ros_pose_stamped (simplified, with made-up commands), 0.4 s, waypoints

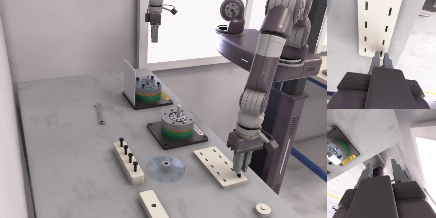R 348 -378 1054, 0 0 -100, -33 -94 0, 56. L 399 441 896, 0 0 -100, -100 0 0, 14. Base. Camera 979 1084 1527, -38 -79 -47, -91 41 6
right_pose: {position: {x: 0.3480, y: -0.3780, z: 1.0535}, orientation: {x: 0.986, y: -0.169, z: 0.000, w: 0.001}}
right_gripper: {position: 0.0560}
left_pose: {position: {x: 0.3992, y: 0.4411, z: 0.8960}, orientation: {x: -0.706, y: 0.708, z: 0.000, w: 0.003}}
left_gripper: {position: 0.0137}
base: {forward: 0.0000, left: 0.0000, turn_left: 0.000}

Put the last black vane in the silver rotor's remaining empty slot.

right_pose: {position: {x: 0.3481, y: -0.3780, z: 1.0535}, orientation: {x: 0.986, y: -0.169, z: 0.000, w: 0.001}}
left_pose: {position: {x: 0.3991, y: 0.4397, z: 0.8955}, orientation: {x: -0.707, y: 0.708, z: 0.000, w: 0.002}}
base: {forward: -0.0001, left: 0.0000, turn_left: 0.000}
